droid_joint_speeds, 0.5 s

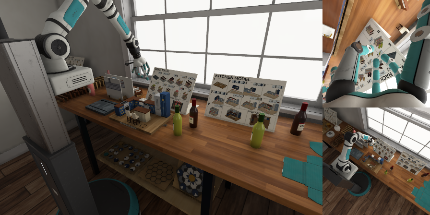R joints -2 40 103 -8 20 29, 671 12 245, 31 -4 -95, 90 -32 30, 27, tips 0 -21 147, 113 -37 129, 12 17 147, -13 17 146, -113 -36 129. Torso joints 867. Base. Camera -323 -886 614, 71 54 -45, 58 -81 -6

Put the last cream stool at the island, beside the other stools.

[-0.19, 0.31, -0.60, -0.40, 0.18, -1.08, 0.83, 0.000, 0.000, 0.000, 0.000, 0.000, 0.000, 0.000, 0.000, 0.000, 0.000, 0.000, 0.000, 0.000, 0.000, 0.000, 0.000, 0.000, 0.000, 0.000]
